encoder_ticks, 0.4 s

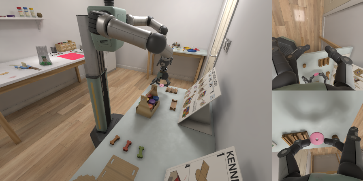R joints 79 19 -106 95 -57 -10 -2, 479 10 60, 3 24 -97, -96 27 4, 34, tips 0 -28 129, 23 90 140, 0 23 131, -23 92 138. L joints 94 57 -108 119 -68 -23 -49, 521 282 173, 34 4 -94, 90 -31 31, 42, tips 0 30 145, 23 -102 129, 0 -29 146, -23 -101 131. Torso joints 820. Base. Camera 421 -958 566, -15 85 -51, 98 18 2
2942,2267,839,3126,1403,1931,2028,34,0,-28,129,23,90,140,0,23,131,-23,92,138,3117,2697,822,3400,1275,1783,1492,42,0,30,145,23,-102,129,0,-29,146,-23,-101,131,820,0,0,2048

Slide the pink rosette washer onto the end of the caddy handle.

2859,2494,938,3230,1557,1952,2248,19,0,-25,128,23,92,138,0,19,129,-23,93,138,3118,2699,821,3400,1275,1784,1491,42,0,30,145,23,-102,129,0,-30,146,-23,-104,128,819,0,0,2048
